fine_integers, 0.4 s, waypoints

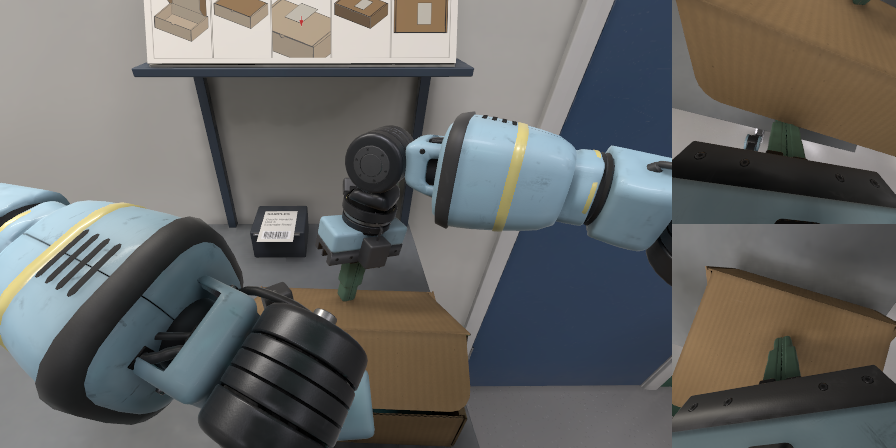R 520 -17 142, -10 18 -98, 42 -88 -21, 0. L 344 30 136, 34 2 -94, 6 -100 0, 0. Base. Head 0 36. Camera 181 0 510, 81 0 -59, 0 -100 0
52012,-1691,14183,-28671,-6476,895,0,34428,3001,13555,-30853,-950,-5349,0,0,0,0,-3,6270

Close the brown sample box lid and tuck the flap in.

51808,-1678,13881,-28686,-6511,1003,472,33657,3015,14962,-30881,-791,-5389,487,16,-1,0,-3,6267
